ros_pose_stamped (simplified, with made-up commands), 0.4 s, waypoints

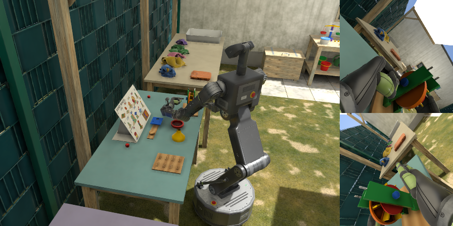R 479 -10 120, 83 56 -1, 54 -81 -24, 30, tips 56 104 74, 26 143 97, 4 153 102, -18 145 97, -40 123 85. L 544 88 111, -24 -97 4, -97 24 -6, 0, tips 21 -44 80, 17 -48 125, 6 -44 74, -10 -40 66, -23 -39 60. Base. Camera -1195 1392 1282, 71 -48 -52, -55 -84 2
right_pose: {position: {x: 0.4788, y: -0.0095, z: 0.1204}, orientation: {x: -0.701, y: -0.122, z: -0.643, w: 0.284}}
right_gripper: {position: 0.0298}
right_thumb: {thumb_x: 0.0559, thumb_y: 0.1035, thumb_z: 0.0740}
right_index: {index_x: 0.0264, index_y: 0.1431, index_z: 0.0971}
right_middle: {middle_x: 0.0043, middle_y: 0.1535, middle_z: 0.1018}
right_ring: {ring_x: -0.0181, ring_y: 0.1449, ring_z: 0.0972}
right_little: {little_x: -0.0397, little_y: 0.1229, little_z: 0.0852}
left_pose: {position: {x: 0.5441, y: 0.0879, z: 0.1106}, orientation: {x: 0.411, y: -0.559, z: 0.460, w: 0.554}}
left_gripper: {position: 0.0000}
left_thumb: {thumb_x: 0.0213, thumb_y: -0.0439, thumb_z: 0.0803}
left_index: {index_x: 0.0172, index_y: -0.0477, index_z: 0.1245}
left_middle: {middle_x: 0.0060, middle_y: -0.0436, middle_z: 0.0744}
left_ring: {ring_x: -0.0103, ring_y: -0.0403, ring_z: 0.0664}
left_little: {little_x: -0.0225, little_y: -0.0386, little_z: 0.0595}
base: {forward: 0.0000, left: 0.0000, turn_left: 0.000}

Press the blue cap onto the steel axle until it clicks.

right_pose: {position: {x: 0.4498, y: -0.0284, z: 0.1146}, orientation: {x: -0.699, y: -0.121, z: -0.539, w: 0.453}}
right_gripper: {position: 0.0302}
right_thumb: {thumb_x: 0.0564, thumb_y: 0.1035, thumb_z: 0.0745}
right_index: {index_x: 0.0265, index_y: 0.1432, index_z: 0.0967}
right_middle: {middle_x: 0.0042, middle_y: 0.1529, middle_z: 0.1022}
right_ring: {ring_x: -0.0179, ring_y: 0.1443, ring_z: 0.0977}
right_little: {little_x: -0.0403, little_y: 0.1227, little_z: 0.0853}
left_pose: {position: {x: 0.5440, y: 0.0875, z: 0.1105}, orientation: {x: 0.412, y: -0.559, z: 0.460, w: 0.554}}
left_thumb: {thumb_x: 0.0213, thumb_y: -0.0440, thumb_z: 0.0802}
left_index: {index_x: 0.0171, index_y: -0.0476, index_z: 0.1245}
left_middle: {middle_x: 0.0057, middle_y: -0.0433, middle_z: 0.0739}
left_ring: {ring_x: -0.0096, ring_y: -0.0407, ring_z: 0.0670}
left_little: {little_x: -0.0224, little_y: -0.0386, little_z: 0.0601}
base: {forward: 0.0001, left: 0.0000, turn_left: 0.000}
